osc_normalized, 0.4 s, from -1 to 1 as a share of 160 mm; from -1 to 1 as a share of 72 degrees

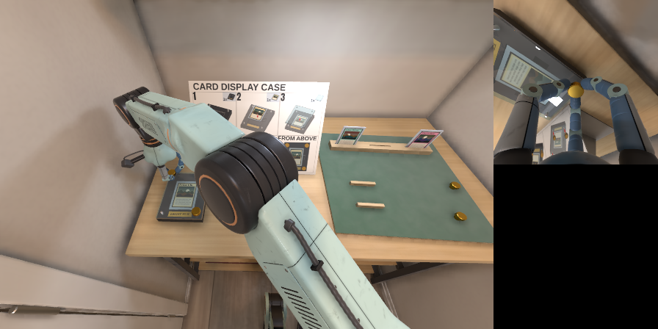R 412 492 49, 0 0 -100, 98 22 0, 20, tips 0 -18 146, 16 8 145, -15 8 146. Base. Camera 55 216 571, 62 5 -79, 8 -100 0

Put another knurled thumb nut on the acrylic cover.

[0.000, -0.006, 0.001, 0.001, -0.002, 0.406, 0.64, -0.003, -0.070, 0.022, 0.077, 0.049, 0.031, -0.066, 0.043, 0.028, 0.000, 0.000, 0.000]
